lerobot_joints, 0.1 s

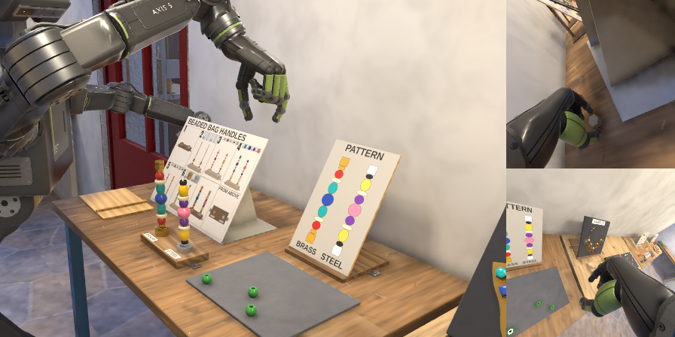R joints 132 54 -103 92 83 -91 57, 519 -326 400, -1 0 -100, 92 -39 -1, 20, tips 15 22 125, 15 72 125, 6 43 73, -10 40 66, -21 39 59. L joints 74 66 -95 60 133 -56 -80, 505 464 25, 2 1 -100, -58 82 0, 20, tips 15 -23 124, 15 -72 125, 6 -43 74, -10 -40 67, -22 -39 60. Torso joints 381. Base. Camera 365 -1178 547, 15 95 -27, 99 -16 2
{"right_j1.pos": 131.6, "right_j2.pos": 53.6, "right_j3.pos": -103.3, "right_j4.pos": 92.2, "right_j5.pos": 83.5, "right_j6.pos": -90.6, "right_j7.pos": 57.1, "right_grip.pos": 21, "right_thumb_x.pos": 15.0, "right_thumb_y.pos": 22.4, "right_thumb_z.pos": 124.7, "right_index_x.pos": 15.0, "right_index_y.pos": 72.0, "right_index_z.pos": 125.3, "right_middle_x.pos": 5.9, "right_middle_y.pos": 43.1, "right_middle_z.pos": 73.4, "right_ring_x.pos": -10.1, "right_ring_y.pos": 40.0, "right_ring_z.pos": 65.9, "right_little_x.pos": -21.2, "right_little_y.pos": 39.0, "right_little_z.pos": 59.4, "left_j1.pos": 74.5, "left_j2.pos": 66.3, "left_j3.pos": -95.0, "left_j4.pos": 59.8, "left_j5.pos": 133.3, "left_j6.pos": -56.5, "left_j7.pos": -80.5, "left_grip.pos": 21, "left_thumb_x.pos": 15.2, "left_thumb_y.pos": -22.5, "left_thumb_z.pos": 124.3, "left_index_x.pos": 15.5, "left_index_y.pos": -71.6, "left_index_z.pos": 125.1, "left_middle_x.pos": 6.0, "left_middle_y.pos": -43.2, "left_middle_z.pos": 74.4, "left_ring_x.pos": -9.9, "left_ring_y.pos": -40.1, "left_ring_z.pos": 66.6, "left_little_x.pos": -21.6, "left_little_y.pos": -39.4, "left_little_z.pos": 59.7, "t1.pos": 381.2, "forward.pos": 0.0, "left.pos": 0.0, "turn_left.pos": 0.0}

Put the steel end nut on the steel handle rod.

{"right_j1.pos": 131.6, "right_j2.pos": 53.6, "right_j3.pos": -103.3, "right_j4.pos": 92.2, "right_j5.pos": 83.4, "right_j6.pos": -90.6, "right_j7.pos": 57.1, "right_grip.pos": 21, "right_thumb_x.pos": 15.2, "right_thumb_y.pos": 22.3, "right_thumb_z.pos": 124.3, "right_index_x.pos": 15.2, "right_index_y.pos": 71.9, "right_index_z.pos": 124.9, "right_middle_x.pos": 5.8, "right_middle_y.pos": 43.3, "right_middle_z.pos": 73.8, "right_ring_x.pos": -10.1, "right_ring_y.pos": 40.1, "right_ring_z.pos": 66.0, "right_little_x.pos": -20.9, "right_little_y.pos": 39.0, "right_little_z.pos": 59.5, "left_j1.pos": 73.7, "left_j2.pos": 65.9, "left_j3.pos": -94.7, "left_j4.pos": 59.2, "left_j5.pos": 133.7, "left_j6.pos": -56.2, "left_j7.pos": -81.2, "left_grip.pos": 20, "left_thumb_x.pos": 15.2, "left_thumb_y.pos": -23.6, "left_thumb_z.pos": 123.9, "left_index_x.pos": 15.4, "left_index_y.pos": -71.5, "left_index_z.pos": 125.0, "left_middle_x.pos": 5.7, "left_middle_y.pos": -43.2, "left_middle_z.pos": 74.1, "left_ring_x.pos": -9.9, "left_ring_y.pos": -40.8, "left_ring_z.pos": 66.3, "left_little_x.pos": -21.5, "left_little_y.pos": -39.5, "left_little_z.pos": 59.7, "t1.pos": 381.2, "forward.pos": 0.0, "left.pos": 0.0, "turn_left.pos": 0.0}
